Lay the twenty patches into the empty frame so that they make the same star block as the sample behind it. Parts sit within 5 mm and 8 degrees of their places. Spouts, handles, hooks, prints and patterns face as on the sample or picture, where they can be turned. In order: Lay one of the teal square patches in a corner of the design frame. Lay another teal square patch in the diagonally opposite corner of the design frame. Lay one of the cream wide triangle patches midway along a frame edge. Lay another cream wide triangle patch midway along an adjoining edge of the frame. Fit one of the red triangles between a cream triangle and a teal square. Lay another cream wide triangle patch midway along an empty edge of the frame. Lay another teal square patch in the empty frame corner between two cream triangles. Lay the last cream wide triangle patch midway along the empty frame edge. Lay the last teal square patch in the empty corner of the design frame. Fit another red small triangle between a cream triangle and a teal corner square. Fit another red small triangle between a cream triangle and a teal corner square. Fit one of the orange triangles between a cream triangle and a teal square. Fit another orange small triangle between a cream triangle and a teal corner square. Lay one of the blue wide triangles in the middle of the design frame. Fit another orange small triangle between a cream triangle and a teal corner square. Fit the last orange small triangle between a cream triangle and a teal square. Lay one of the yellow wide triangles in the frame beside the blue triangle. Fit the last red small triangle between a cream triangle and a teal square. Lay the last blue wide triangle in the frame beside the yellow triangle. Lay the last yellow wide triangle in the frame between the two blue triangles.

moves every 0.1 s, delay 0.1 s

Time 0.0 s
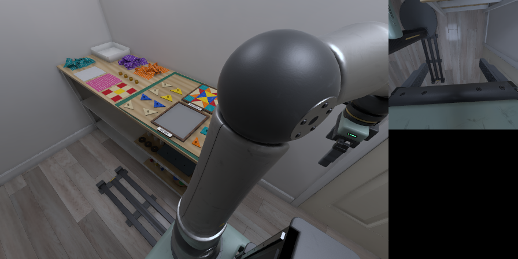C545 R599597324500600500562500578110e519520286

hold
B503500500
B509500500
B518500500
B528500500
B536500500
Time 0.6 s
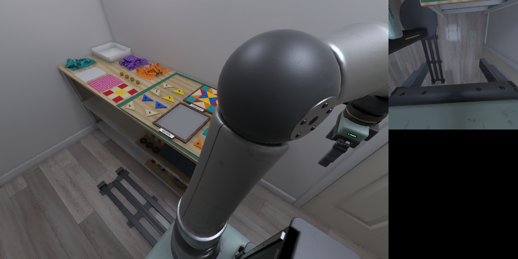C545 R599597325500600500562500578110e520520286

B544499501
B550499501
B556500501
B561500500
B565499500
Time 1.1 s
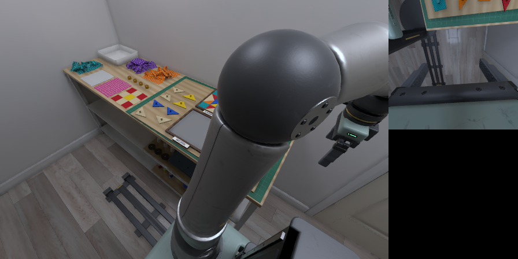C545 R599597325500600500562500578110e521520285

B567499501
B568499501
B568499501
B567500500
B565499500
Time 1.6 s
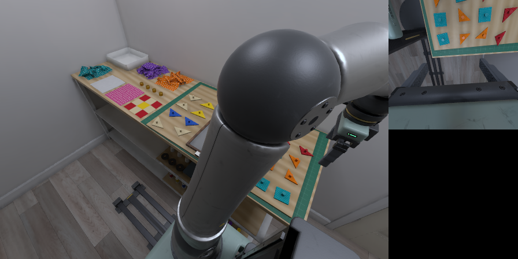C545 R599597324500600500562500578110e522520284

B561499501
B555500501
B550499500
B544499500
B536500501
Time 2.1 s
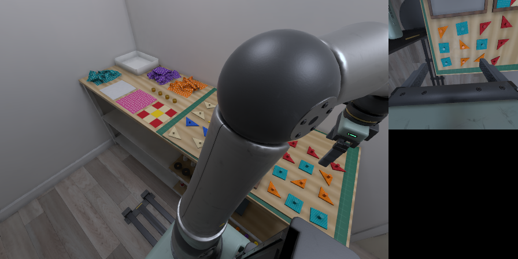C545 R599597324500600500562500578110e521520285

B527500501
B518499500
B510499500
hold
hold
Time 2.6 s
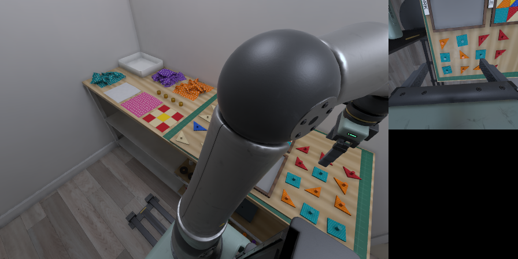C545 R599597324500600500562500578110e519520286

hold
hold
hold
R501506497500502500460
R503513493500506500460
R505525487500510500460
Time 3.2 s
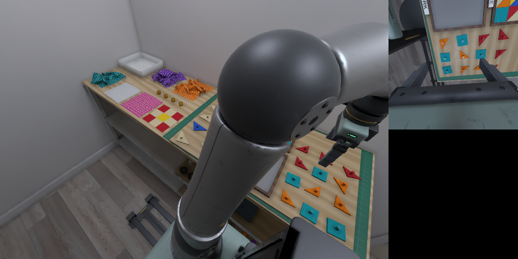C545 R599598324500600500563500577103e519521286

R507535483500514500460
R508543480500517500467
R508547479500518500500
R508547479500518500500
R509547478500517500500
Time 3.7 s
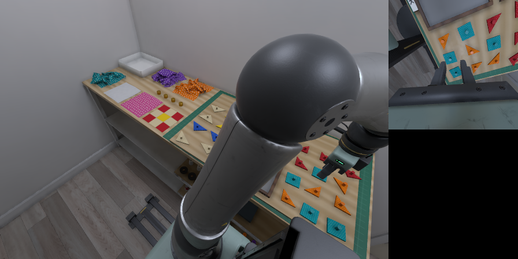C545 R603618315500600500582500557030e525522288

R509548478500517500500
R508548479500518499500
R507544481500516499500e527511503
R506539484500513500500e526511502
R505528489500508500500e520509502
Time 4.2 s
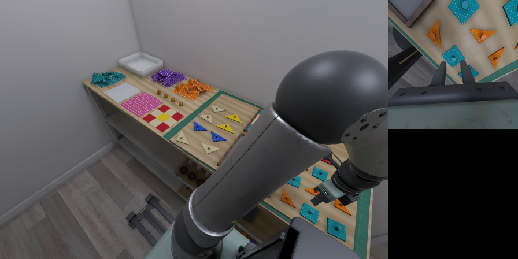C545 R607646302500600500597500526030e542528291

R502517495500504500500
R500507498
hold
hold
R499504501
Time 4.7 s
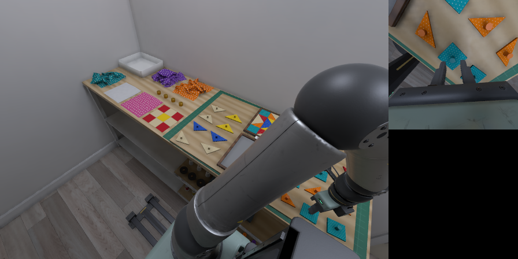C545 R608653300500600501598500520030e545530291

R498508502
R499512502
R500515501
R500514500
R500510500
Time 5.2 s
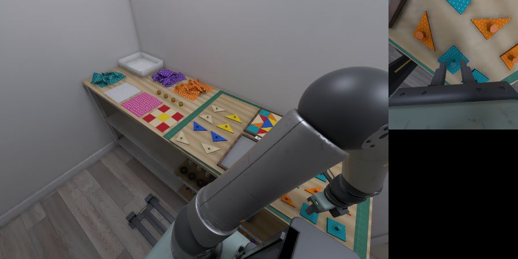C545 R608658301500600500598500520030e548531292

R500505500
hold
hold
R500500500500500500470
hold
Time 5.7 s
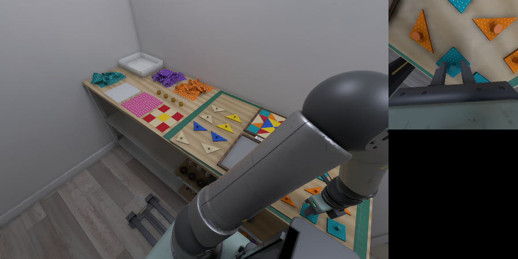C545 R608660301500600500598500520030e550533292

hold
hold
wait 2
R495492504
R489484509
R479479517
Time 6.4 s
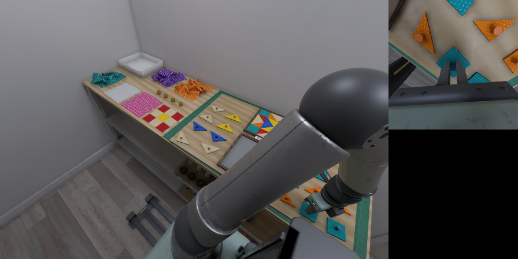C545 R606657303500600500598500520012e546531293

R471478523
R465485527499499500500
R464495529
R464501530
R464502529
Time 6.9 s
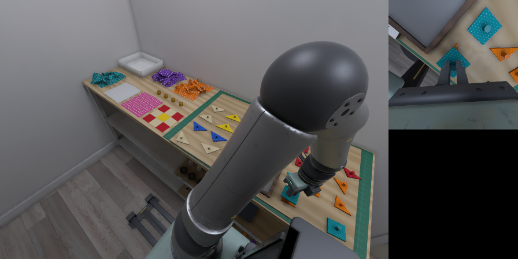C545 R589651316500600500598500521012e534525294

R465507528501499500500
R469512526
R477512519
R485509512500499501500
R493504506
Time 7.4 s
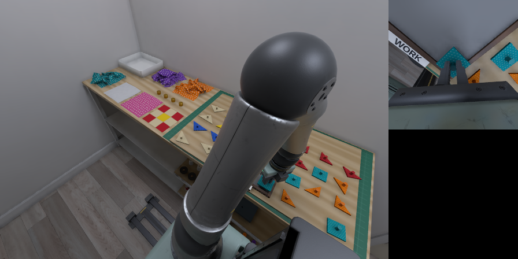C545 R573656329500600500597500522012e528525299

hold
hold
hold
hold
R500500499500506500500
R500500499500511500500
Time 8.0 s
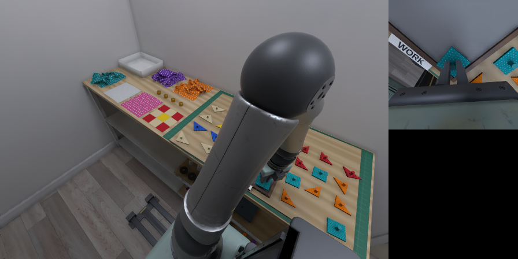C545 R573656330500600500597500522012e528525299

R500499499500508500500
hold
hold
hold
R501504500
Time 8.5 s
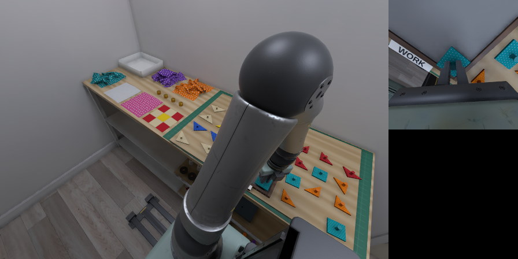C545 R573656329500600500599500512012e528524299

R501507500
R500507499
R500504497
R500502497
R500501499
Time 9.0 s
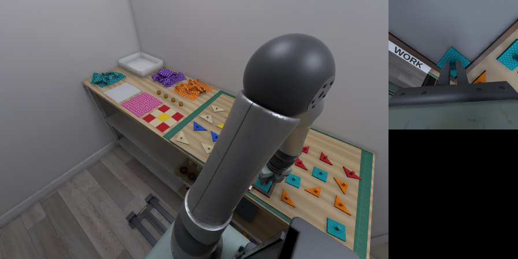C545 R573658329500600500599500512012e530525301

hold
hold
R500500500500500500518
hold
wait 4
R500492500
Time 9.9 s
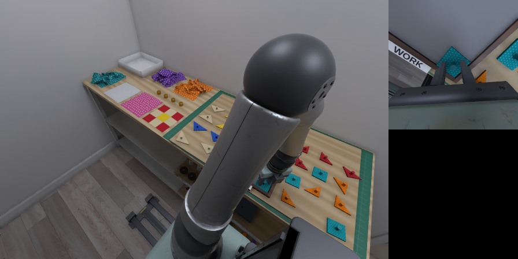C545 R573659329500600500599500512030e530525301

R502484498
R510486492
R519493485
R529498478
R537499472e519505493
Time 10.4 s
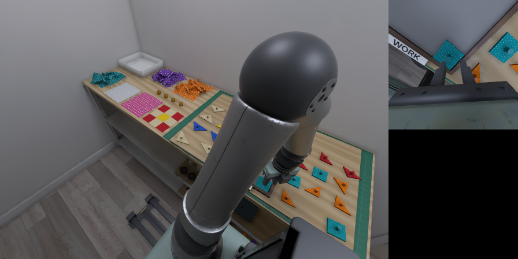C545 R577653325500600500599500512030e528524297

R541500468e522506492
R541500467e523507493
R541500468
R541500467
R541500467
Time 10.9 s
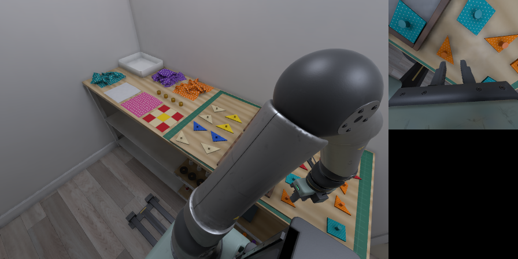C545 R599653308499600500599500512030e540527293

R541501468
R539501470
R536502472
R527505479
R516508487
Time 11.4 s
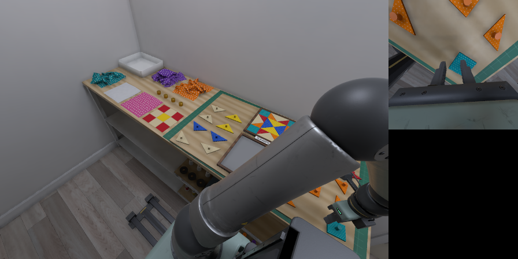C545 R620653291499600500599500512030e553534289

R507505494
hold
hold
hold
R500506501
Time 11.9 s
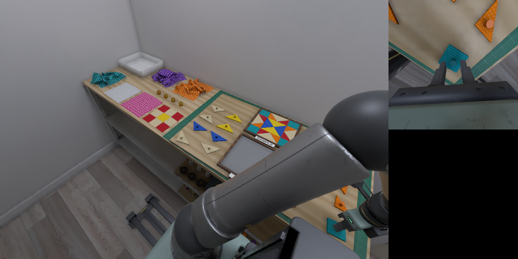C545 R625656287500600500599500512030e557536288

R500512501
R500512500
R500508500
R500504500
hold
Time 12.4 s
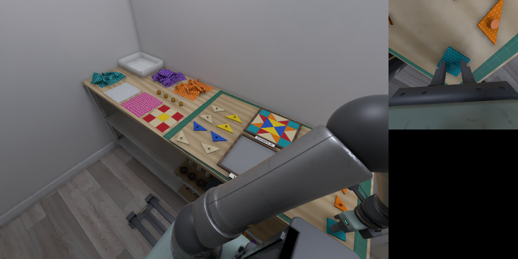C545 R625660287500600500599500512030e560538288

hold
R500500500500500500470
hold
hold
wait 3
R496492507500503500500
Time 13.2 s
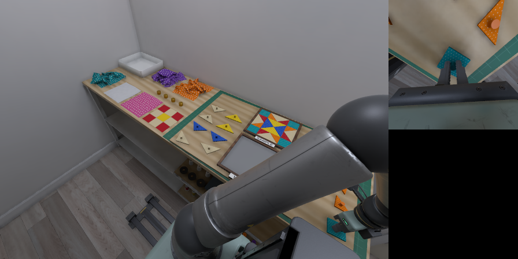C545 R625660287500600500599500512011e560538288

R491484515500508500500
R484479527500513500500
R477479537500518500500
R473486544499522500500
R472495547500523501500
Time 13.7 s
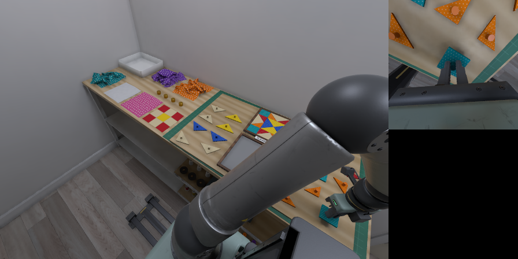C545 R618652298500600500600500493011e550533294

R472499548500523501500
R471500547500524500500
R471500548500524500500
R472500548500524500500e484498516
R472500547500524500500
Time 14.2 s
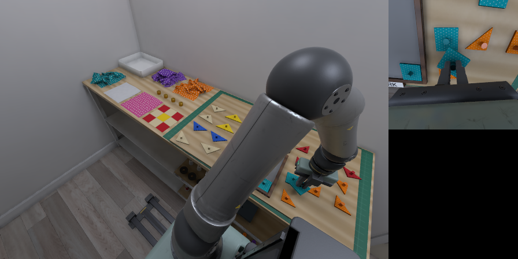C545 R601651327500600500584500446011e538530307

R472500547501524500500
R471500548501524500500
R471500548500523501500
R471500547500524501500
R472500547500524500500
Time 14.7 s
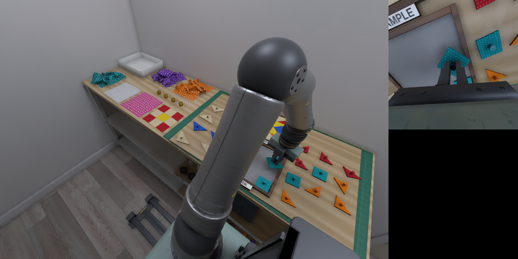C545 R587651351500600500556500417011e531531316

R472501547500524500500
R472502548501523500500
R473507545501522500500
R475511541500521500500
R482512531500516500500
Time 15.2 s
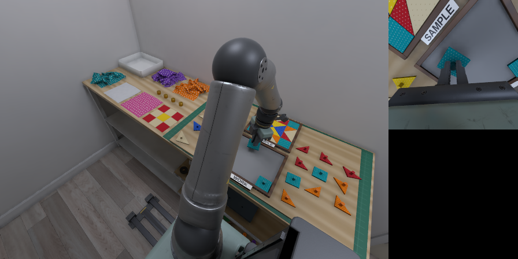C545 R572652377500600500515500401011e522535329

R489509519501509500500
R495505508501504500500
hold
R500500500
hold
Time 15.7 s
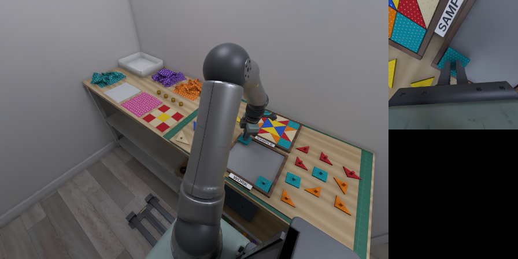C545 R566656387500600500499500400011e518539336

hold
R500501499
R499503499
R499505500
R500505500
R500505502
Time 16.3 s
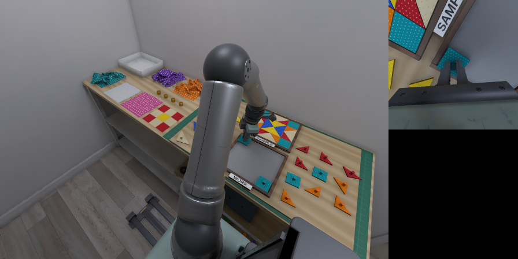C545 R566657387500600500499500400012e519540337

R500505503
R499504504
hold
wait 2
R501501499
R502499497499499500500
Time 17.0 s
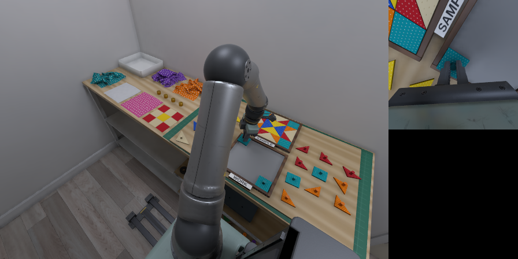C545 R566658387500600500499500400012e519540337

R502500497
R501501499
R500502500
R500502500
R499503501
